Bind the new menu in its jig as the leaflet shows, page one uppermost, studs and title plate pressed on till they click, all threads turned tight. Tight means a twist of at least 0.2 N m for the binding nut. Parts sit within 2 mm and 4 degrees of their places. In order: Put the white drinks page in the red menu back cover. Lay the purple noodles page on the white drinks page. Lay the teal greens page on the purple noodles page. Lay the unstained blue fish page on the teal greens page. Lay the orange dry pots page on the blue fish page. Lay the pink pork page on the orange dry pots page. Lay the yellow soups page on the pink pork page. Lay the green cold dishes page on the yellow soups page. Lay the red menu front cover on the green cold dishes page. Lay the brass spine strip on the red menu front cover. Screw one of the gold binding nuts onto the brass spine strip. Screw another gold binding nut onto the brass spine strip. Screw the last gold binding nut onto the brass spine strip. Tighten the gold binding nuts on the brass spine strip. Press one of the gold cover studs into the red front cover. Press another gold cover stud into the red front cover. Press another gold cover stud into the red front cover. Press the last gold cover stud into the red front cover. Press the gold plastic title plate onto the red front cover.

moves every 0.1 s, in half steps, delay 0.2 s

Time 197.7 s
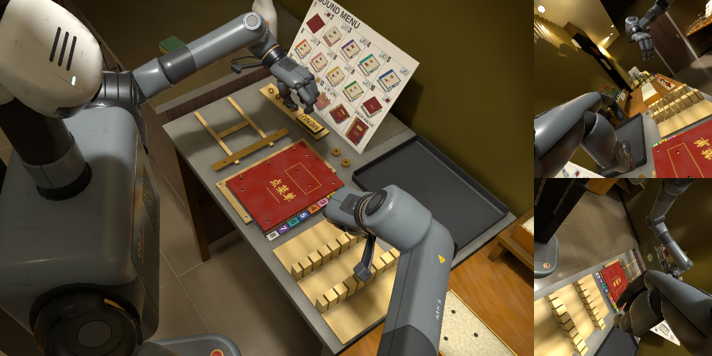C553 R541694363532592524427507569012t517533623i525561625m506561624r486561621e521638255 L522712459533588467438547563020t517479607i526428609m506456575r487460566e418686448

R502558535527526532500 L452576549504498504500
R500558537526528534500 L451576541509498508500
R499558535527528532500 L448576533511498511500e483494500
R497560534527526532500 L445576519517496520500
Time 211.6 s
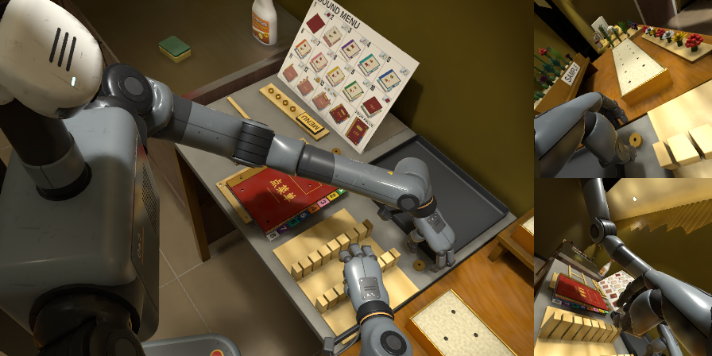C553 R541722358495577564494436576012t517533623i525561625m506561624r486561621e495684243 L593752379499600502430498571041t517482624i526425625m506425625r487460567e493685410

Lr500500501
hold
hold
hold
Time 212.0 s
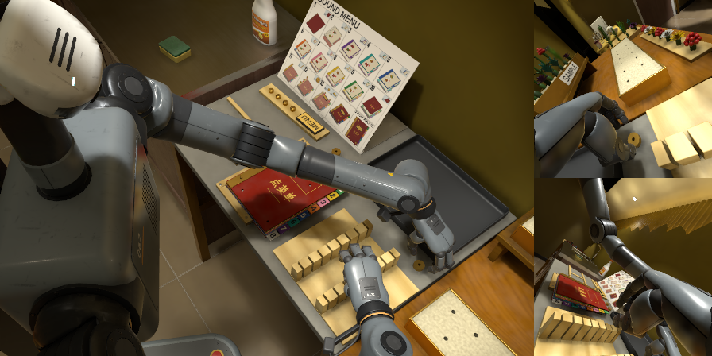C553 R541722358495577564494436576012t517533623i525561625m506561624r486561621e495684243 L593753379499600502430498572039t517481623i526425625m506425624r487460567e493685409

L499512501
L499522501
L499526499
L499524499
L499524499
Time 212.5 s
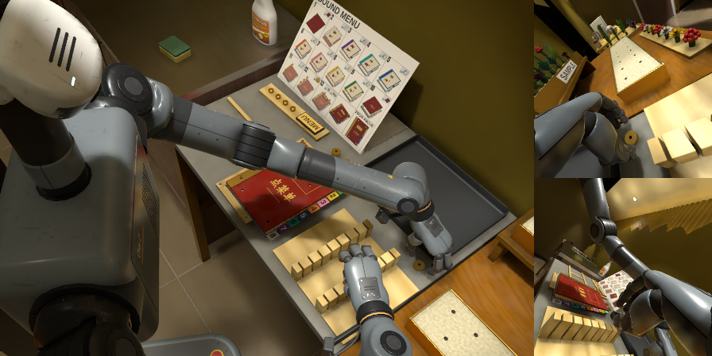C553 R541722358495577564494436576012t517533623i525561625m506561624r486561621e495684243 L593756379499600502430498572039t517481623i526425625m506425624r487460567e493685408

L500518500
L500510500
L500504500
hold
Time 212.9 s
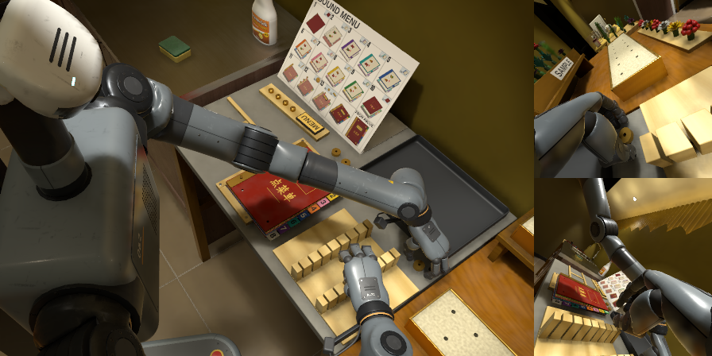C553 R541722358495577564494436576012t517533623i525561625m506561624r486561621e495684243 L593761379499600502430498572039t517481623i526425625m506425624r487460567e494685406

hold
Lt500496500i500502500m500502500
Lt500494500i500505500m500504500
hold
Lt500496500i500504500m500504500
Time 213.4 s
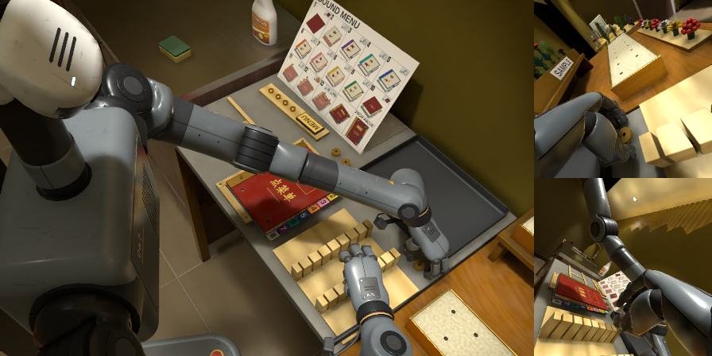C553 R541722358495577564494436576012t517533623i525561625m506561624r486561621e495684243 L593761379499600502430498572036t517479624i526427625m506426624r487460567e494685405

Lt500496500i500504500m500504500
Li500504500m500504500
Lt500496500i500504500m500504500
Lt500496500i500505500m500504500
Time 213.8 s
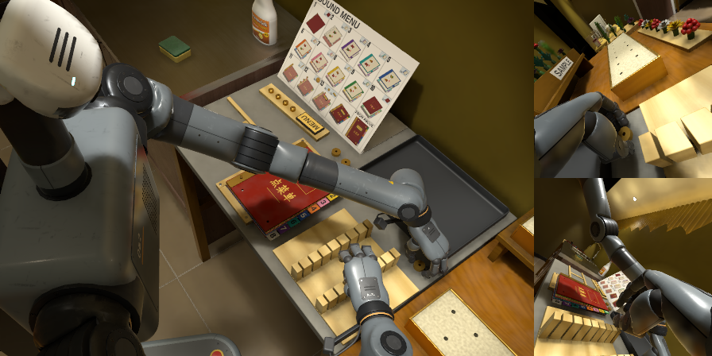C553 R541722358495577564494436576012t517533623i525561625m506561624r486561621e495684243 L593761379499600502430498572025t517474624i525432625m506432624r487460567e494685405

Lt500501500i500499500m500504500
Li500499500m500504501
Lt500495499i500503499m500501500
Lt501487497i499507498m500502498r500500498
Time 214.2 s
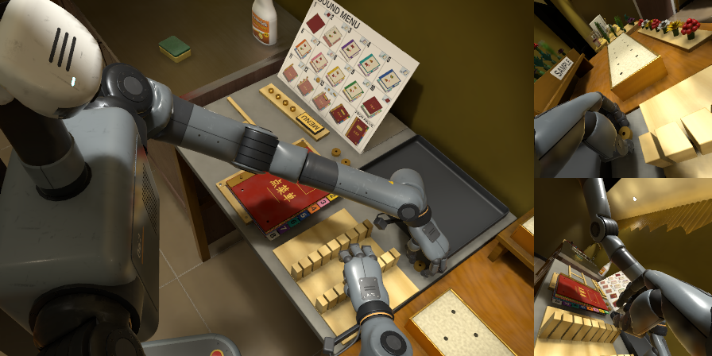C553 R541722358495577564494436576012t517533623i525561625m506561624r486561621e495684243 L593761379499600502430498572022t517473624i525434625m506436624r487460567e494685405

L500496500t501489498i499506499m500502498r500500497
L500482500t501489498i499507499m500504498r500500497
L496466504500498500500t501488497i499508498m500505498r500500497
L480458523500490500500t502487496i499509497m500506498r500500497
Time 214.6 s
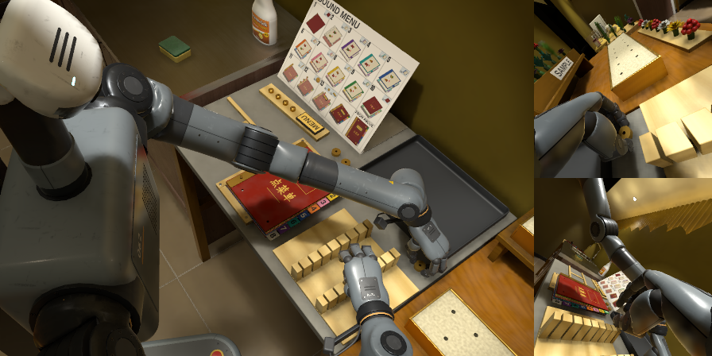C553 R541722358495577564494436576012t517533623i525561625m506561624r486561621e495684243 L593760379499600502430498572019t517471623i525434625m506436624r487460565e494685405

R497502503 L465456544500480500500t502486496i499510497m500507498r500500497
R493508518 L448458564500472500500t502485496r500500497
R488518535 L438458574500466500500t503482494i499511497m500507497r500500497
R481530557500502500500 L434462578500464500500t503480494i499512497m500508497
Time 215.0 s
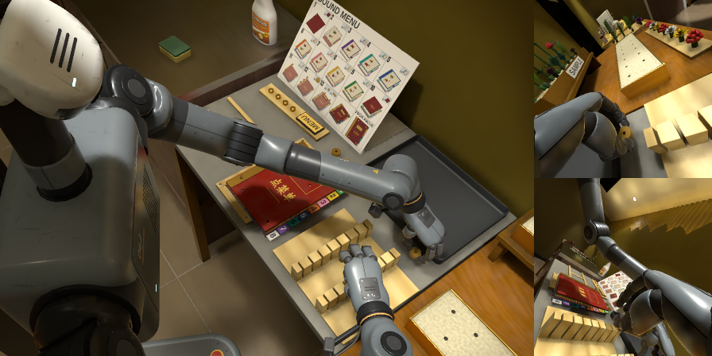C553 R541722358495577564494436576012t517533623i525561625m506561624r486561621e495684243 L588751385500600502423498564018t516470623i525435625m506437624r487460561e487690415

R474540572 L436462580499464501500r500499498
R470544582500502500500 L436468580499464501500
R470544585500502500500 L434476581501464501500r500499499
R470544585499504499500 L434490584501464501500
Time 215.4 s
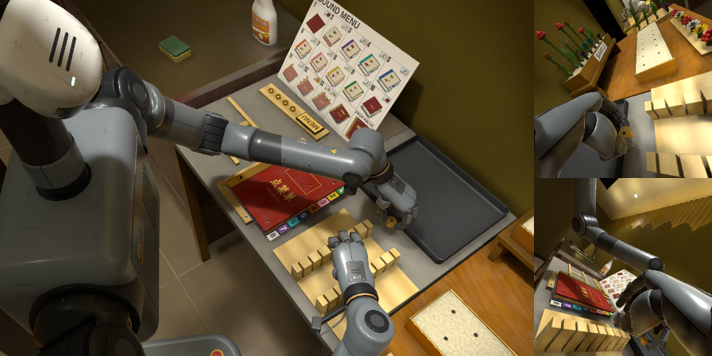C553 R536729372495576564495436576012t517533623i525561625m506561624r486561621e496689251 L574743402500600502409499541017t516470623i525435625m506438624r487459558e468697428

R468544584 L433500585499462501500r500499499
R468544584500502500500 L431508584499462501500
R471544584500502500500 L431510584501462501500
R470546582500504500500 L433512583501464501500
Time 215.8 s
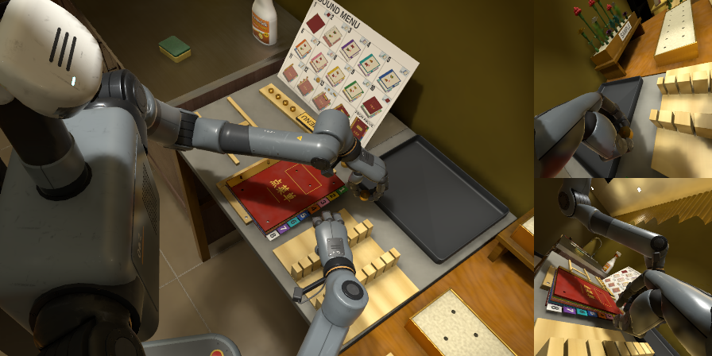C553 R530739390496577564496436577012t517533623i525561625m506561624r486561621e496696266 L559741419499600501401499515017t516470623i525435625m506438624r487458557e450700434

R471544581 L433512583500464500500
R474542567500502497500 L430510583500462500500
R479538547500502497500 L431510581501462501500
R485526530 L431510581501462501500
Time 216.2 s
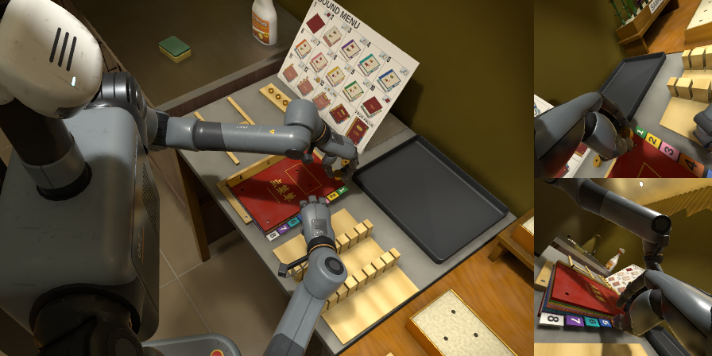C553 R524748408497576565497435576012t517533623i525561625m506561624r486561621e492702283 L544743437499600501401500487017t516470623i525435625m506438624r486458557e434701434

R490514518 L434510581501464501500
R490506513 L436512580500464500500
R490502513 L437510576500464500500
L448508561501472501500
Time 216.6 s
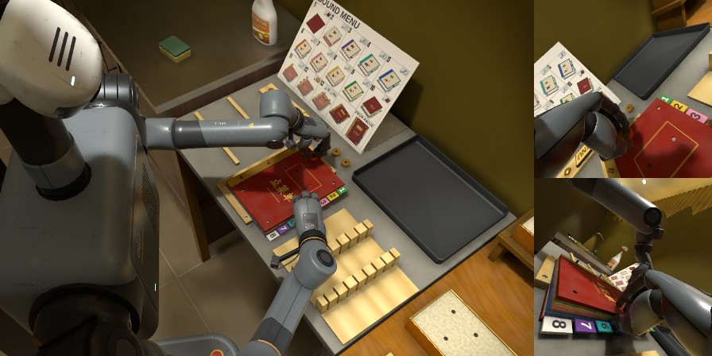C553 R521754415498576565498435576012t516532623i525561625m506561624r486561621e487704293 L529745455499600501408499460017t516470623i525435625m506438624r486458557e421701432

R496500504 L465506541501482501500
Rt502501500 L483504523500490500500
Rt503502500 L493502510
hold
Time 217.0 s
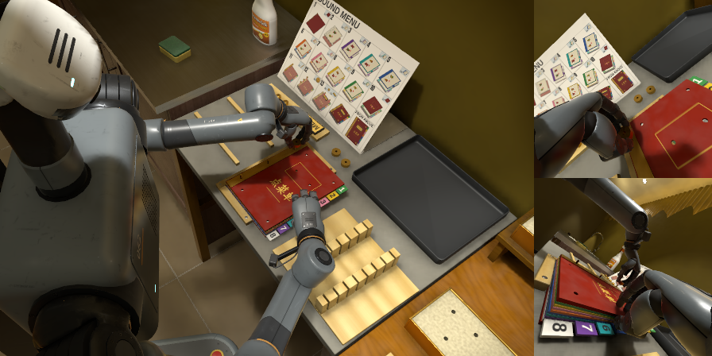C553 R520753415498576564498436576013t515531623i525561625m506561624r486561621e487704294 L520746466499600501417500444017t516470623i525435625m506438624r486458557e414701429

Rt503502500
Rt503502500 L501500499
hold
Rt504503500
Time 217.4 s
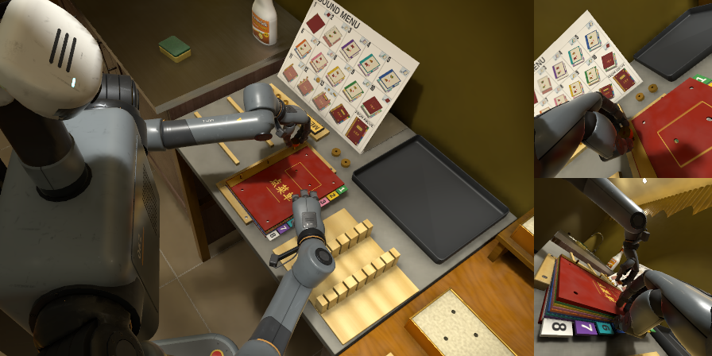C553 R520753415498577564498436576013t516532624i525561625m506561624r486561621e487704294 L519747467499600501418500443017t516470623i525435625m506438624r486458557e414701429

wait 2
L499502501499500496500t504481494i499513496m500507498r500499500
L496502501496500493500
L494506500496500493500
L497508500497500492500
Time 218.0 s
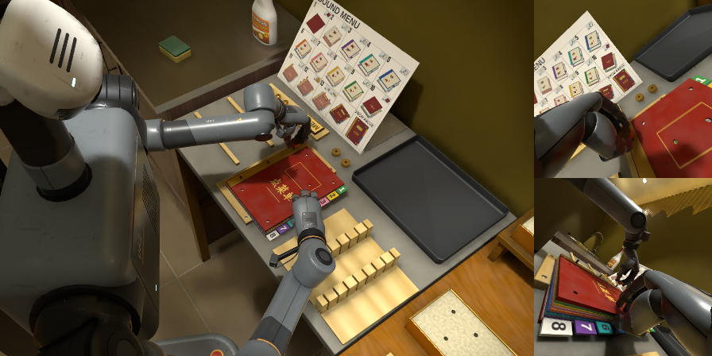C553 R520753415498577564498436577012t516532624i525561625m506561624r486561621e487704294 L520747467499600501418500443017t516470623i525435625m506438624r486458557e413701428

L497508500
L499506501
Rt504503499
L500504503
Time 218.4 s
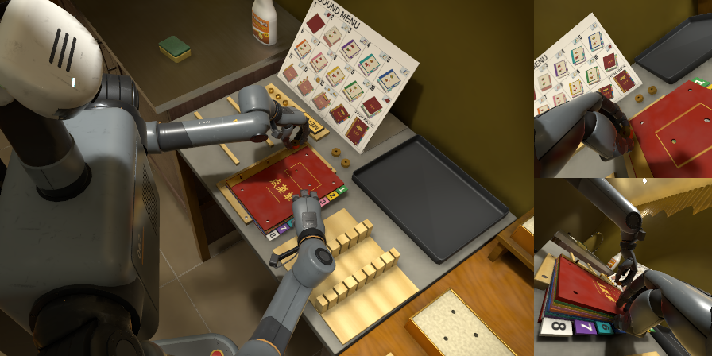C553 R520753415498577564498436577012t517532624i525561625m506561624r486561621e487704294 L519748466505600498418503443017t517470624i525435625m506438625r486457556e411702427

L500504500
L500504500
Rt503504500
hold
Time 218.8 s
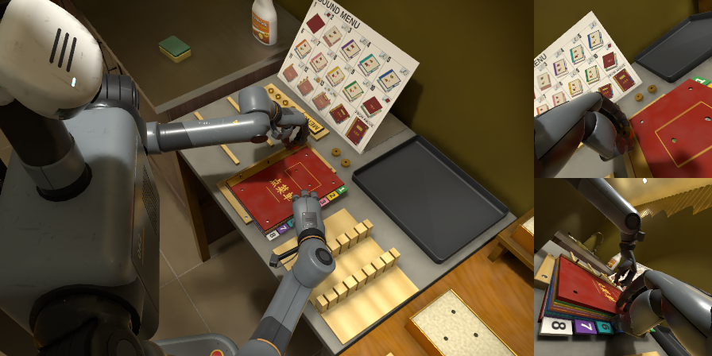C553 R521754415498577564498436577012t517532623i525561625m506561624r486561621e487704294 L519749467505600499418503443017t517470624i525435625m506438625r486457556e411702427

hold
hold
hold
L500502500t502481494
L500504500
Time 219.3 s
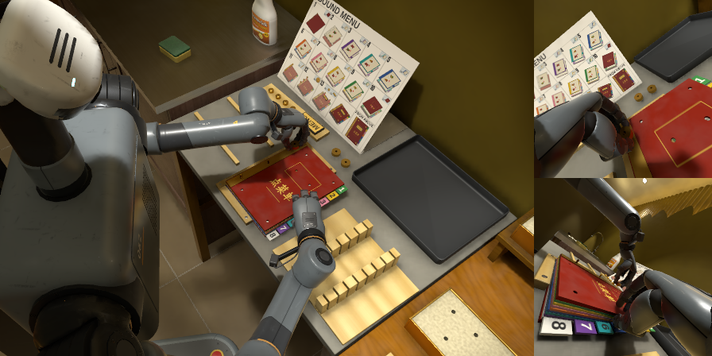C553 R520754415498577564498436577012t517532624i525561625m506561624r486561621e487704294 L519749467505600499418503443017t517470624i525435625m506438625r486457556e412702427

Rt502504499 L500506500499500501500
L499506501499504501500
L500504503500528500500
L500500503500554500500
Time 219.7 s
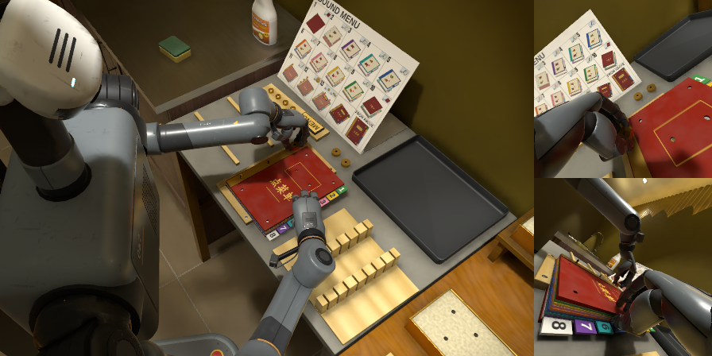C553 R520754415498577564498436577012t517533624i525561625m506561624r486561621e487704294 L519750467504600498418502443017t517470623i525435625m506438625r486457556e412702427

L500500503500574500500
L500502503499584499500e505414595
L500502503497588500500
R496500504 L500502503499590501500e550440566
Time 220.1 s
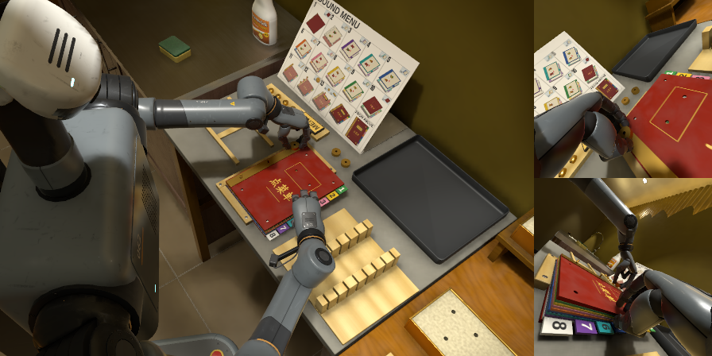C553 R520754415498577564498436577012t517532624i525561625m506561624r486561621e487704294 L519751467502600497401502484017t517470623i525435625m506438625r486457557e409692439

L501500501500592500500
L501500501497594500500
Rt503503499 L503500500497588500500
L503498500497572500500
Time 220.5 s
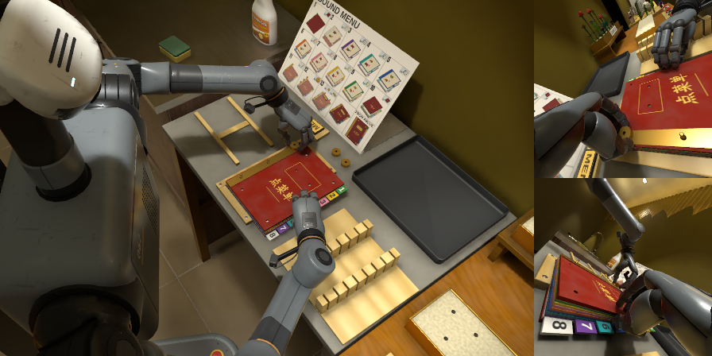C553 R520754415498577564498436577012t517533624i525561625m506561624r486561621e487704294 L519751467499600496413501549017t517470624i525435625m506438625r486457557e419679453

L501498499499552501500
L501498499499526501500
hold
hold
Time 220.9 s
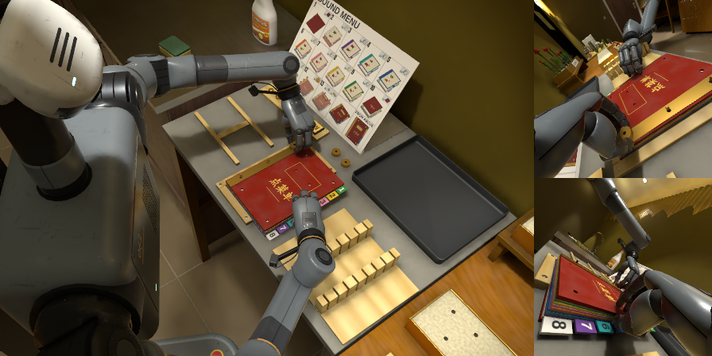C553 R520754415498577564498436577012t517532623i525561625m506561624r486561621e487704294 L519751467496600495445502583017t517470624i525435625m506438624r486457557e434679456

hold
Lt501481494m500505498
Rt502503500
hold
hold
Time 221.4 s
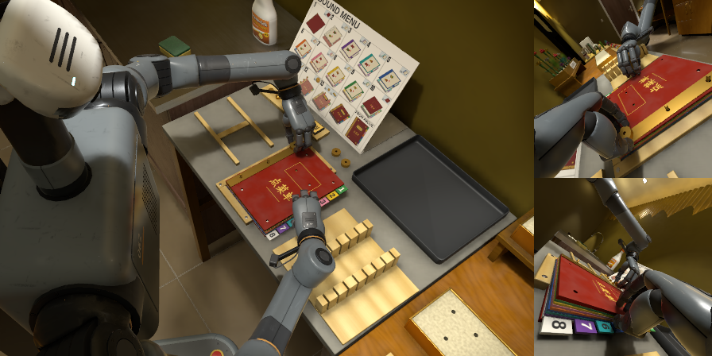C553 R520754415498577564498436577012t517532623i525561625m506561624r486561621e487704294 L519751467496600495446502584017t517470624i525435625m506438625r486457557e435679456

L500498500500502500500t501488497i499508498m500503499
Lt500498500i500501500m500501500
Lt500501500i500499500m500499500
L503500497503500500500t500501500i500499500m500499500
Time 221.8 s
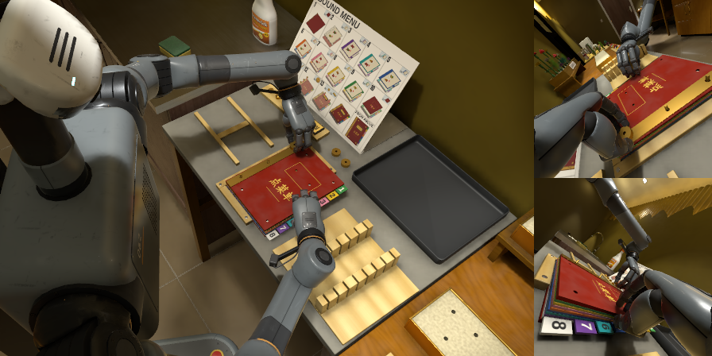C553 R520754415498577564498436577012t517532624i525561625m506561624r486561621e487704294 L519751467496600495446502584018t517471624i525435625m506438625r486457557e435679456

L523504491508500497500t500501500i500498500m500498500
L541508484511500494500t500501500i500497500m500497500
L542508471508500494500t500504499i501493500m500492500r500501503
L529504462i501495500r500502506
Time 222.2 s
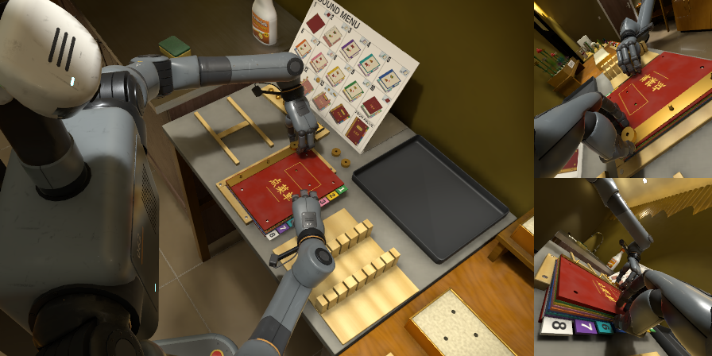C553 R520754415498577564498436577012t517532624i525561625m506561624r486561621e487704294 L522751467497600499446499584027t516478625i525433625m506436625r486457557e436679456

L507502459m500495500r500503507
L484500465t503497499r500501506
L466502478i500500499
L459504493r500500502
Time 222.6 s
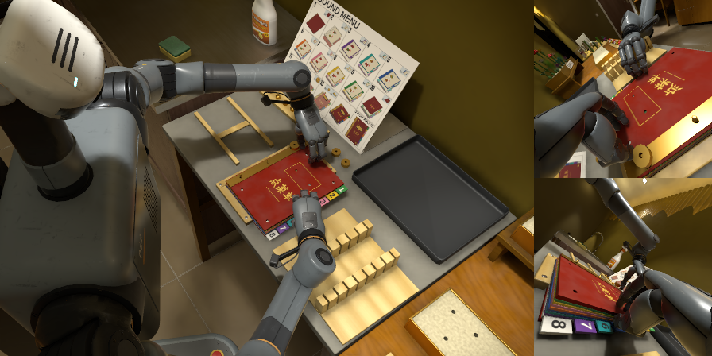C553 R521754415498577564498436577011t517533624i525561625m506561624r486561621e487704294 L528751460499600502447498585036t515480623i526428625m506429625r487459562e438681454

L462504513t502502501
R496500504 L469504529t502504501r500500501
L486504540t501506501r500500501
L506504542t498509501
